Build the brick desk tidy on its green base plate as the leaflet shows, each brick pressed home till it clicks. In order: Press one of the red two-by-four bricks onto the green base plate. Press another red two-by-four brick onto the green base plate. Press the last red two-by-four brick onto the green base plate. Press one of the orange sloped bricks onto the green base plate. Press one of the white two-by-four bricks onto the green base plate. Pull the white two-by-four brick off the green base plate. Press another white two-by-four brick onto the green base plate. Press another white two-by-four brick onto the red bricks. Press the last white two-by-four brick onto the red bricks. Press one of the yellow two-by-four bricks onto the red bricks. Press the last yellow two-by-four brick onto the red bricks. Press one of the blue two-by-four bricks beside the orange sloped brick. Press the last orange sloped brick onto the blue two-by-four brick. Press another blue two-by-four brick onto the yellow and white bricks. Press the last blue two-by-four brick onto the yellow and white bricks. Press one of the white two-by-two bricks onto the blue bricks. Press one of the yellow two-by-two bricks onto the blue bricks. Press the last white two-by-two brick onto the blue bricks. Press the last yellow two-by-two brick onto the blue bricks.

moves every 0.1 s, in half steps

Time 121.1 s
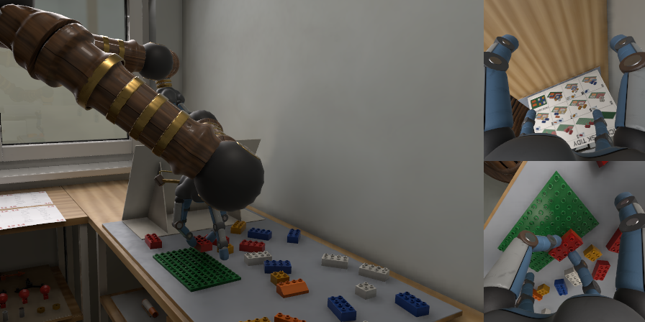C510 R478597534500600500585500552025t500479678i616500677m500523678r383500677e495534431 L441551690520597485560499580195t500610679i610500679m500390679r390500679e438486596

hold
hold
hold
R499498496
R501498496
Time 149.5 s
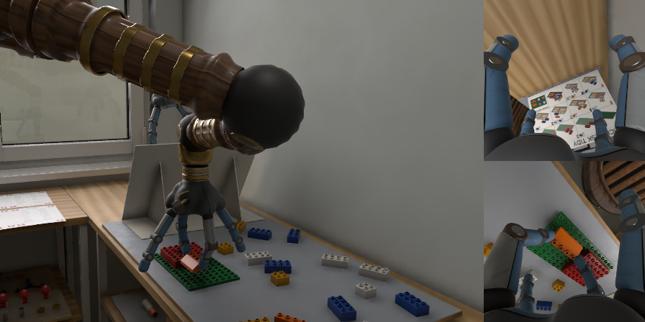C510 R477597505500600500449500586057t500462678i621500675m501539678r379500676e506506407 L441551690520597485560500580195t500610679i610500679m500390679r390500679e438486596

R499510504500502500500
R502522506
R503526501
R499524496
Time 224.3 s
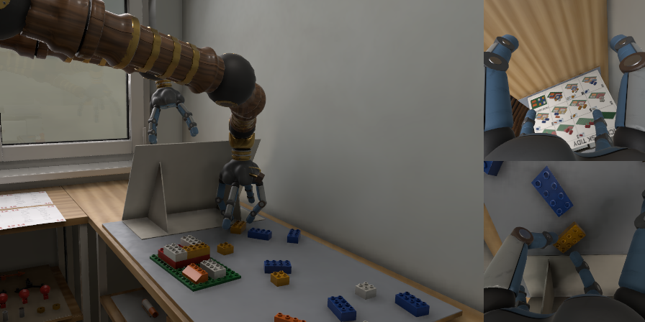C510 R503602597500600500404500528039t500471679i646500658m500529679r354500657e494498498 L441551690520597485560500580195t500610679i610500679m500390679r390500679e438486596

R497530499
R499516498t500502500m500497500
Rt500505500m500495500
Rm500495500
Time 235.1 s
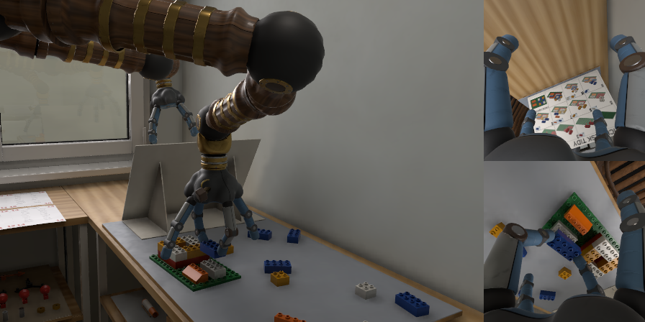C510 R487592512500600500444500583057t500463677i619500676m500539678r381500676e513488416 L441551690520597485560499580195t500610679i610500679m500390679r390500679e438486596

R499498498
Ri498500501r503500501
hold
hold
hold
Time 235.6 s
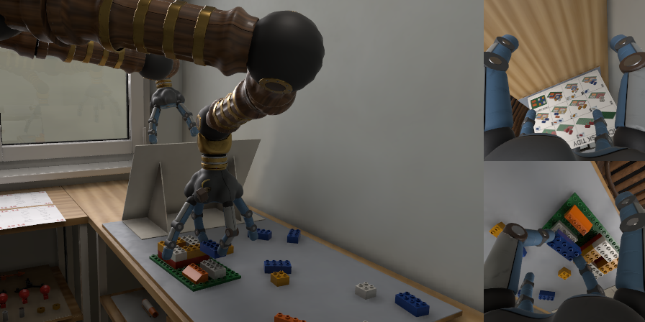C510 R487592512500600500443500582057t500463677i617500677m500539678r384500677e513487417 L441551690520597485560500580195t500610679i610500679m500390679r390500679e438486596

R499500496
hold
hold
hold
R500510500500502500500
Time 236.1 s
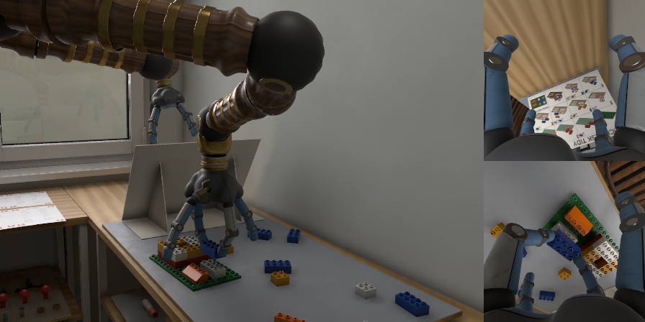C510 R487592511500600500443500582057t500463677i617500677m500539678r384500677e513488416 L441551690520597485560500580195t500610679i610500679m500390679r390500679e438486596

R501524502
R500528500
R499524496
R498514494
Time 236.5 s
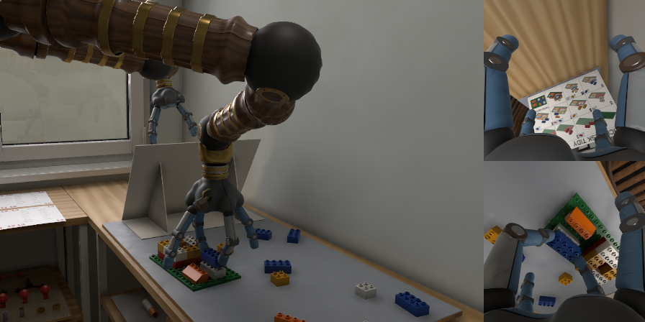C510 R487598511500600500444500583057t500463677i617500677m500539678r384500677e512491417 L441551690520597485560500580195t500610679i610500679m500390679r390500679e438486596

R497504492
R495500498
R494498502
R499502503
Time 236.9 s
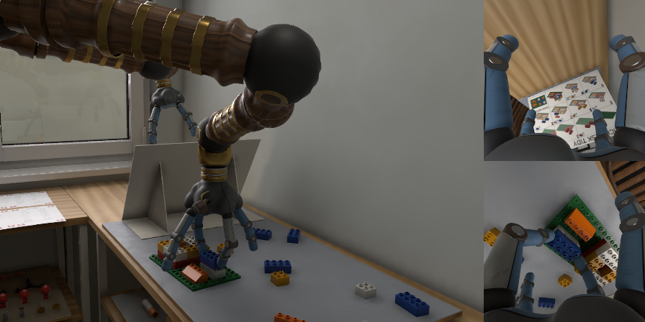C510 R487598511500600500444500583057t500463678i617500677m500539678r384500677e512492416 L441551690520597485560499580195t500610679i610500679m500390679r390500679e438486596

R502508499
R501520497
R499530498
R499528498
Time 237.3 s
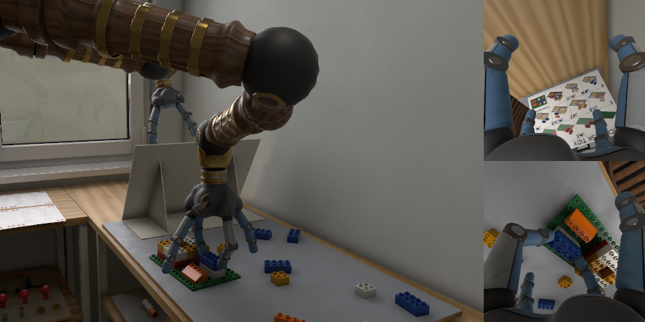C510 R487600511500600500444500583056t500462677i617500677m501538677r384500677e512493417 L441551690520597486560499580195t500610679i610500679m500390679r390500679e438486596

hold
hold
hold
R501512497t500520491i499500500m499472488
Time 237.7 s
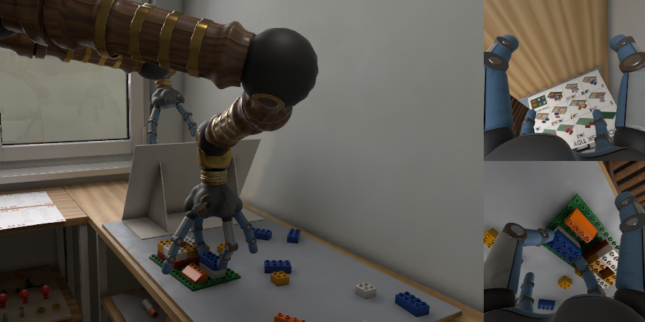C510 R487600511500600500444500583056t500462677i617500677m501538676r384500677e512493417 L441551690520597485560499580195t500610679i610500679m500390679r390500679e438486597

R501504496t500507497m500490497
R501502497t500499500i501500500m500500501
R501494497t500499500i501500500m500501500
R501474496t500499500m500501500e504478501
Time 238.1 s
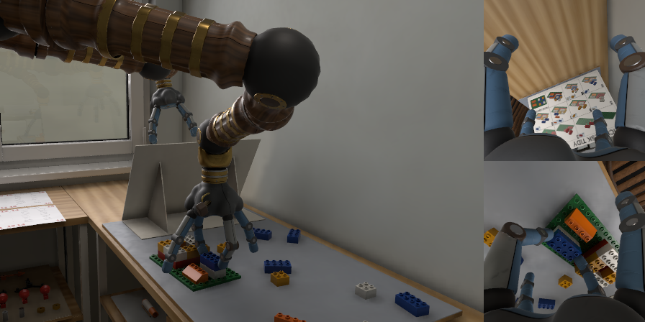C510 R487599511500600500444500583061t500460678i617500677m501541677r384500677e512493416 L441551690520597485560500580195t500610679i610500679m500390679r390500679e438486597

R503456490t500498499m500501499
R520448467502494499500t500495500i503500498m500503500r496500498
R541452437500488500500t500496501i515500491m499503501r484500492
R558472412500482500500i521500487m499503502r483500491e483450415
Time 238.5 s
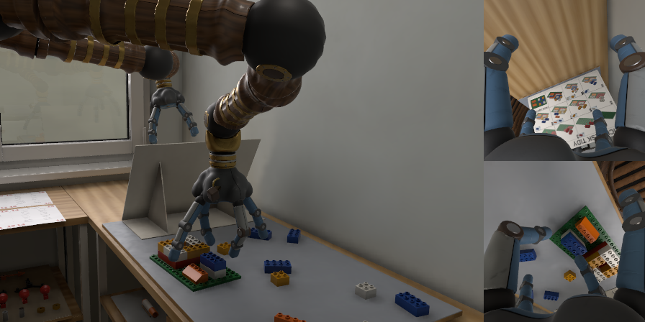C510 R494588502500600500439500579068t500456678i625500672m501543677r374500672e511483407 L441551690520597485560500580195t500610679i610500679m500390679r390500679e438486596

R568494399500480500500t500499501m499502502r484500490e475458411
R571504396500480500500t500499501i514500490m500502501r487500490e469466413
R571504396500480500500i510500492r488500490e466464417
R571506396500480500500r491500493
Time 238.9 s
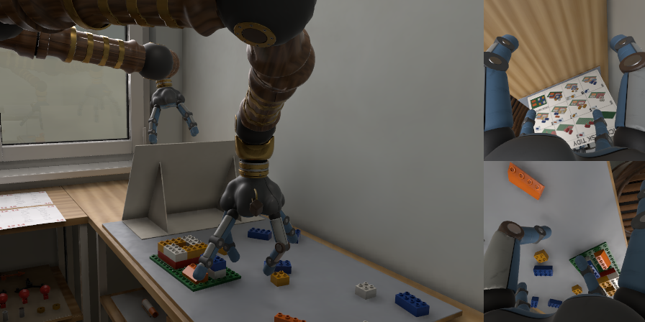C510 R510589479500600501427499568071t500455679i643500660m500545679r358500661e504474386 L441551690520597485560500580195t500610679i610500679m500390679r390500679e438486597

R570508397497480499500
R568516399497480499500r498500498
R563526408500482500500i501500499e472496457
R544538433500486500500r499500499e486506479
